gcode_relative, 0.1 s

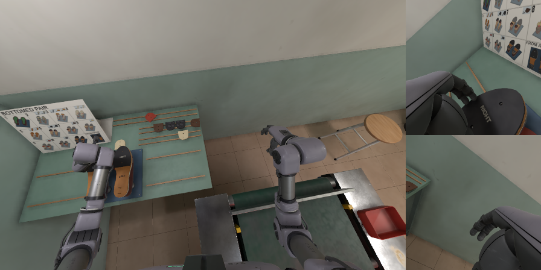R 430 -310 1057, 0 0 -100, 100 0 0, 71, tips 15 4 125, 24 89 125, 5 89 125, -11 40 66, -27 38 59. L 384 561 939, -3 1 -100, 8 -100 -1, 74, tips 13 -3 124, 24 -90 125, 5 -93 125, -12 -43 56, -28 -40 51. Base. Camera 218 -2 1652, 39 -2 -92, -4 -100 0

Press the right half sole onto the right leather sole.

T2 G91 G1 X0.0 Y0.0 Z0.0 A0.0 B0.0 C0.0 S59.4
